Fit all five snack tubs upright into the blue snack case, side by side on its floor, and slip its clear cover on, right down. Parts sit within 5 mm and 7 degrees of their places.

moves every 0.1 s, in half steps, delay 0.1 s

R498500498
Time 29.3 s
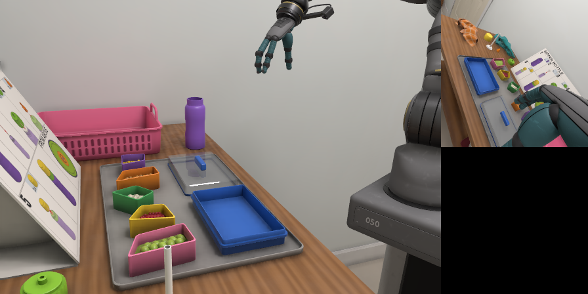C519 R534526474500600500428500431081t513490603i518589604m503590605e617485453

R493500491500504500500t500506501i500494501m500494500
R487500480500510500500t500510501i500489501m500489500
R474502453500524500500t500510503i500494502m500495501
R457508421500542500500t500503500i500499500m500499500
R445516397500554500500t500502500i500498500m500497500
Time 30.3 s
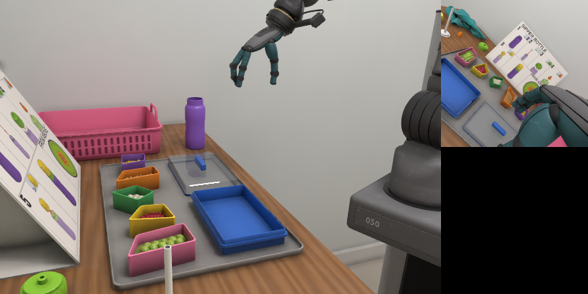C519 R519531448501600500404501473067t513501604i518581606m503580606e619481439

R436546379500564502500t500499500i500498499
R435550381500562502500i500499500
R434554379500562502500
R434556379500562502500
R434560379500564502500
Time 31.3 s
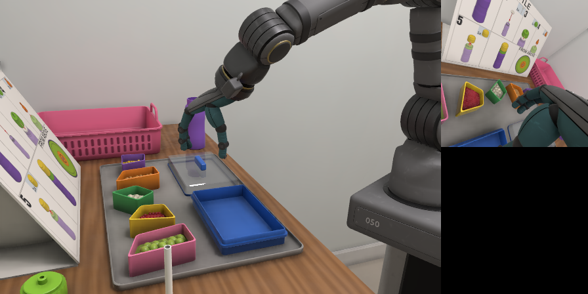C519 R493554400501600501419501558066t513500604i518579606m503579606e587482419

R439580386500560502500
R443576395500558502500
R454564415500546502500
R466550437500534502500
R480530462500520502500
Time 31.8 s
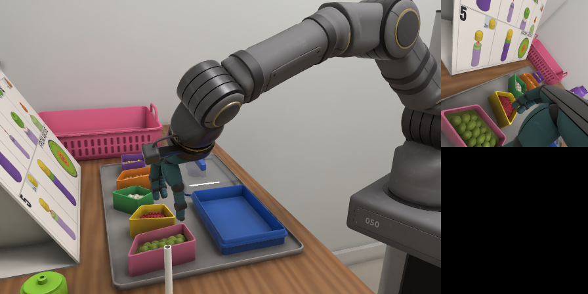C519 R482569379501600501448500585066t513500604i518579606m503579606e563502401

hold
hold
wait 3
R500500500
R500502500
R500510502
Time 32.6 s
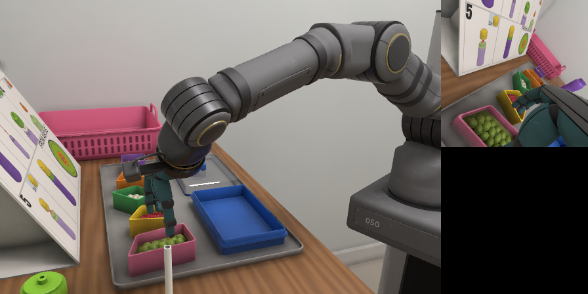C519 R480571375500600500453500588066t513500604i518579606m503579606e559510396

R500520502
R499530504498502500500
R500538502
R500538502
R500534502
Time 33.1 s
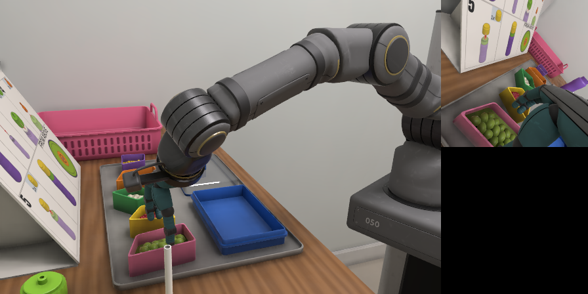C519 R480576376500600500454500589066t513500604i518579606m503579606e559511396

R500524502
R500516502t500505500i500498500m500497500
Rt500506500i500496500m500495500
Rt500506500
R500500500t500506500i500496500m500495500
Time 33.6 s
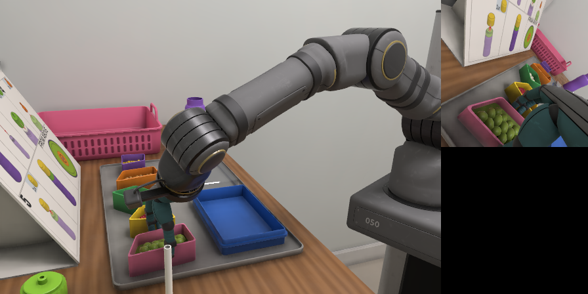C519 R480581376500600500454500589061t513503604i518577606m503576606e558512395

Rt500506500i500496500m500495500
Ri500496500m500495500
Rt500500501i500496500m500500499
Rt500501501i500501500
Rt500506500i500499500m500498500
Rt500511499i500496500m500497500
R500498500t500513499i500493500m500495500
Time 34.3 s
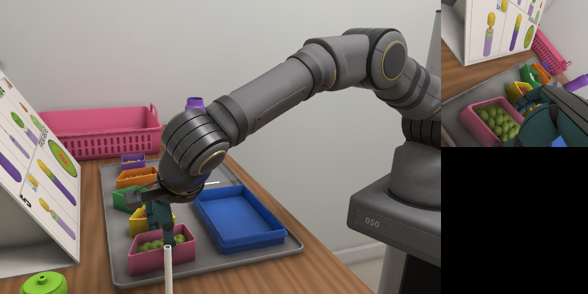C519 R480581376500600500454500589052t513508605i518573606m503573605e558512395

R500490500t500511499
R500478500i500492499m500494499
R500462500
R500450502i500493500
R500442502
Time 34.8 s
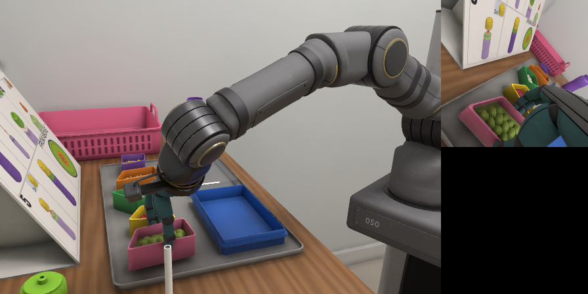C519 R480577375500600499454500589051t513508605i518571605m503572605e558512396

R501442504500498500500
R507450509500490500500
R515464521500478500500
R529474542500458500500
R544484561500438500500
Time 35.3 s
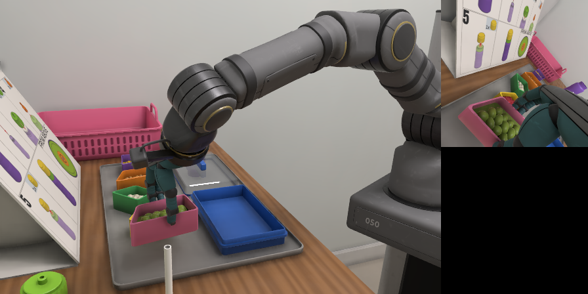C519 R481568377500600499448500585051t513508605i518571606m503572605e561506398

R556490575500426500500
R563494580500420500500
R565498580500418500500
R565500578500418500500
R564504578500418498500
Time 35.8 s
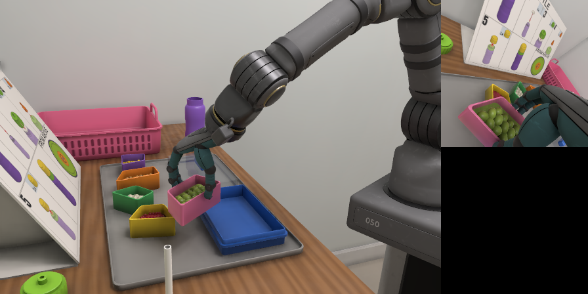C519 R492566392499600499412500548051t513508605i518571606m503572605e578486412

R562504576500422498500
R553506566500430498500
R543504558500442500500
R536504551500448500500
R533506546502452500500
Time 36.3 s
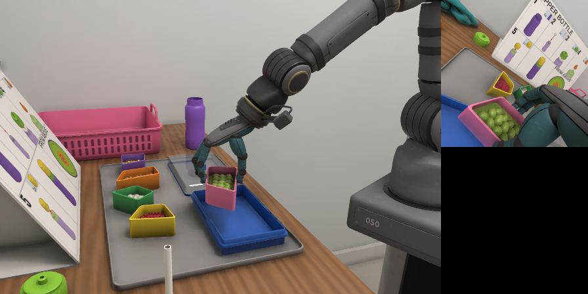C519 R504567406501600499400501500051t513508605i518571606m503572605e594479424

R531506546502454500500
R529508544502456502500
R526510537500460502500
R521514530500466502500
R513514519500476500500
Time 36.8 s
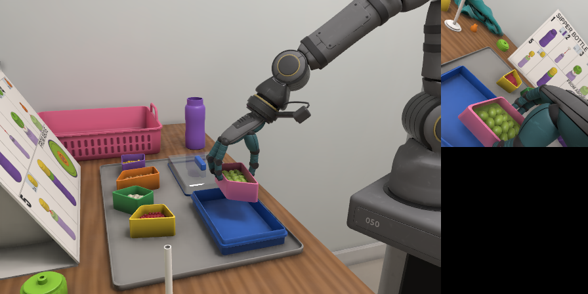C519 R510569415500600500405500470051t513508605i518571606m503572605e599478426

hold
hold
R500502500
Rt501512499m500496500
hold
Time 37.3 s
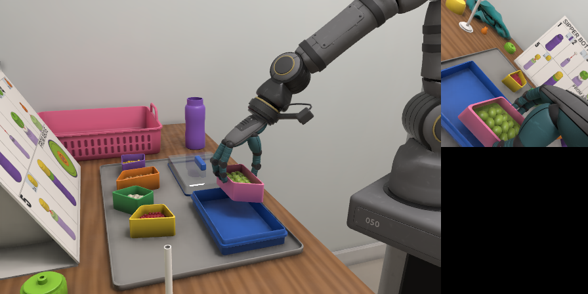C519 R511570417500600500407500463051t513508605i518571606m503572605e598479427

hold
hold
R500504500
R500510500
R500514500
R498516500
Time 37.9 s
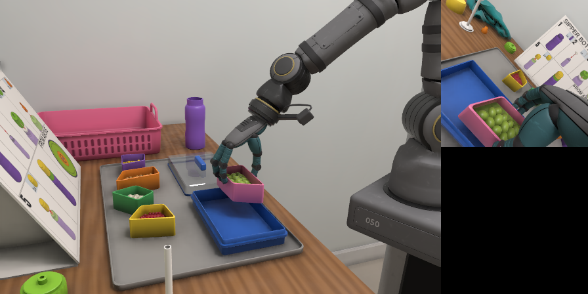C519 R511571417500600500407500463051t513509605i518571606m503572605e598479427

R500516500
R500514500500502500500
R500514500
R500514500
R500514502
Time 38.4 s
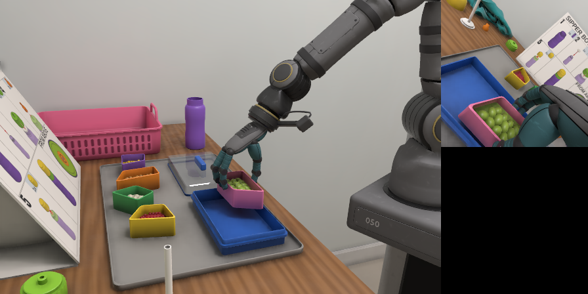C519 R512574417500600500407500463051t513509605i518571606m503572605e596479427

R500514502
R501514504
R502514502
R501514504
R500514502
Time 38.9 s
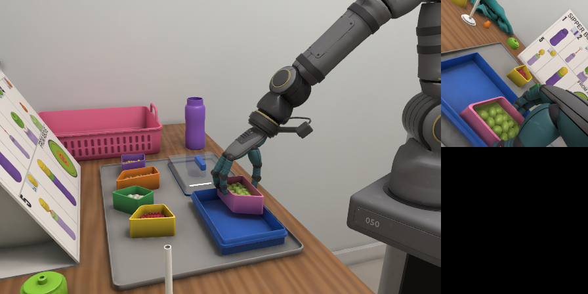C519 R512577417500600500407500463051t513509605i518571606m503572605e594479427

R500514502
R500512500
hold
hold
hold
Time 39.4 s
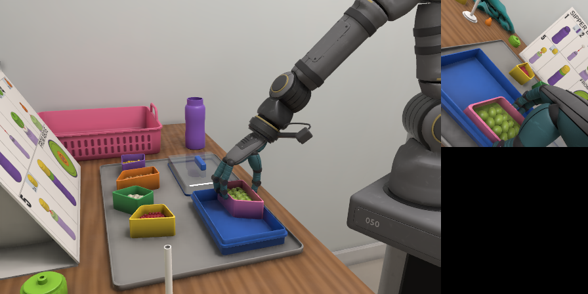C519 R512580418500600500407500464051t513509605i518572606m503572605e592480427

hold
Rt501507500i499496500m500497500
Rt500502500i500499500m500499500
Rt500499500i500501500m500501500
Rt500499500i500501500m500502500
Rt500498500i500502500m500502500
Rt500497500i500503500m500503500
Rt500497500i500503500
Rt500496500i500502500
R498498500t500496500i500502500m500502500
R498492500
R498484500
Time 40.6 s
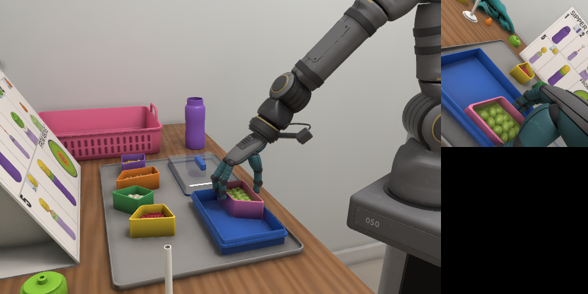C519 R512580418500600500407500464061t513503605i518576606m503577605e592480427

R500472500i500501500
R496464499500502500500t500497500i500503500m500503500
R480462499500510500500
R460468497500522500500
R432476496498540498500t500499500
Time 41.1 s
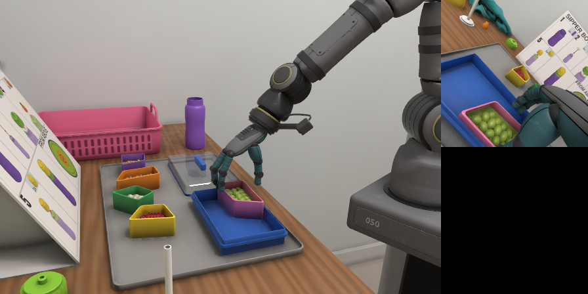C519 R511575418500600500406500465067t513499605i518579606m503580605e596479427

R409482496498554500500
R387484495498568500500
R369486493500578502500
R357490493502586502500e402554389
R350492496504590503500
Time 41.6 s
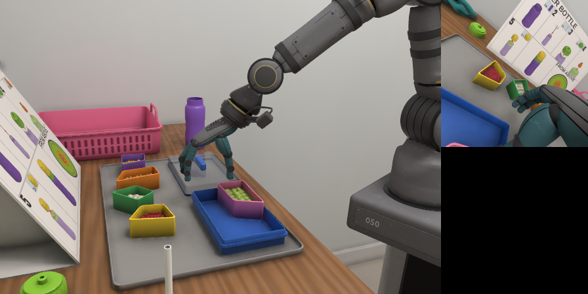C519 R494571417502600498400502500069t513498605i518580606m503580605e585482422

R355494495504586503500
R365496493503580505500
R392504491503566505500
R422510492502548502500
R452510496502530502500
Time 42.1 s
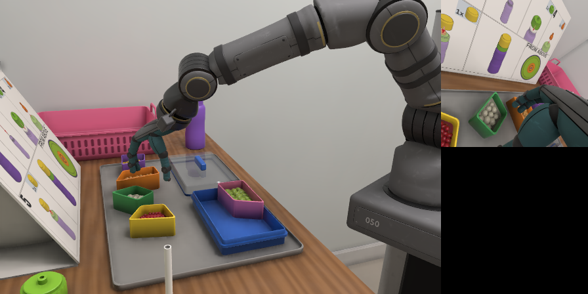C519 R466570416501600499416501555069t513498605i518580606m503581605e564500402

hold
hold
hold
hold
R500502500
R500510500
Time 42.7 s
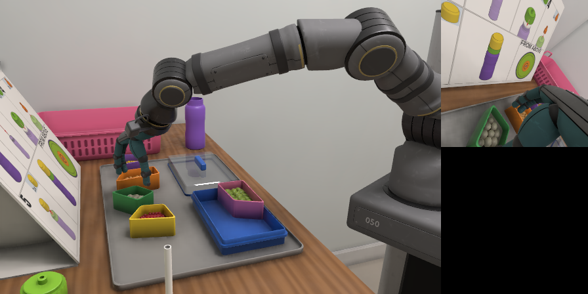C519 R460571416500600500424500565069t513498605i518580606m503581605e559508400

R500520498
R500532498
R500540498
R500540500
R502536500
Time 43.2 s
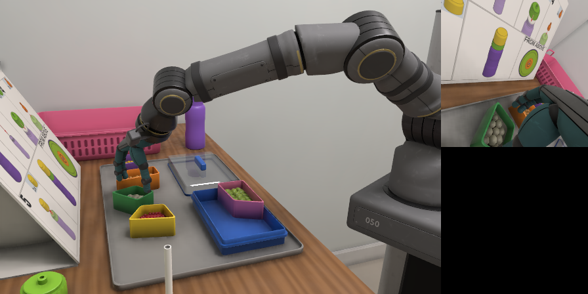C519 R460575415500600500424500565069t513498605i518580606m503581605e558509399

R502526502
R500518500t500502500i500499500m500498500
Rt500504500i500497500m500495500
Rt500504500
Rt500504500i500497500m500495500
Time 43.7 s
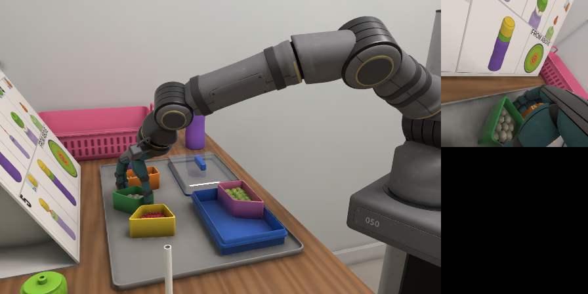C519 R460581415500600500424500565066t513500605i518579606m503579605e557511398

Rt500504500i500497500m500495500
Rt500504500i500497500m500495500
Rt500504500i500497500m500495500
Rt500499500i500497500m500495500
Rt500501500i500501500m500499500
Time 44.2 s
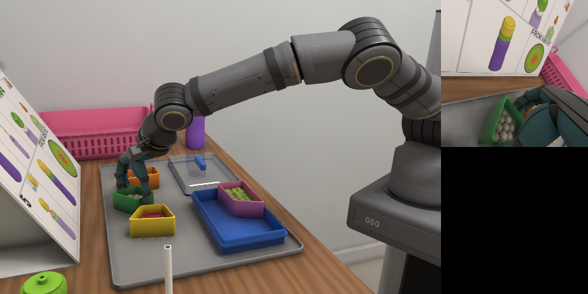C519 R460581415500600500424500565056t513505605i518575606m503572606e557511398

Rt500505500i500499500
Rt500512500i500496500m500499499
Rt500513500i500494500m500497499
Rt500510500m500496499
R500492500t500510500i500493500m500494500
